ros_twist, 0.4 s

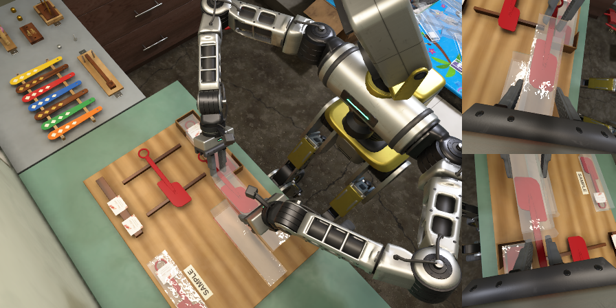R 434 -151 87, 24 51 -83, 95 5 30, 26. L 431 5 92, 2 -50 -87, -100 -5 0, 62. Base. Camera 713 214 1065, -31 -35 -88, -80 60 4

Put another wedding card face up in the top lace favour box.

right_twist: {linear: {x: 0.000, y: 0.001, z: 0.037}, angular: {x: 0.00, y: 0.00, z: 0.00}}
right_gripper: {position: 0.026}
left_twist: {linear: {x: 0.000, y: 0.000, z: 0.000}, angular: {x: 0.00, y: 0.00, z: 0.00}}
left_gripper: {position: 0.058}
cmd_vel: {linear: {x: 0.000, y: 0.000}, angular: {z: 0.000}}
